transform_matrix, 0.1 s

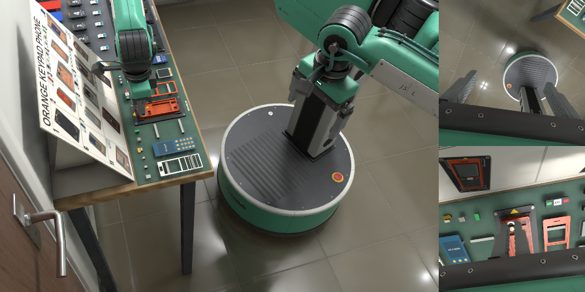R 598 -114 40, 1 -1 -100, -34 -94 1, 9. L 398 269 252, 0 0 -100, 0 -100 0, 110. Base. Camera 928 568 893, -40 -43 -81, -79 61 7
right matrix: 0.939 -0.343 0.007 0.598 -0.343 -0.939 -0.011 -0.114 0.010 0.008 -1.000 0.040; gripper: 0.009
left matrix: 1.000 0.000 -0.001 0.398 0.000 -1.000 -0.001 0.269 -0.001 0.001 -1.000 0.252; gripper: 0.110
base: 0.000 0.000 0.000

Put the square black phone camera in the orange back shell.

right matrix: 0.939 -0.343 0.001 0.589 -0.343 -0.939 -0.014 -0.131 0.005 0.013 -1.000 0.034
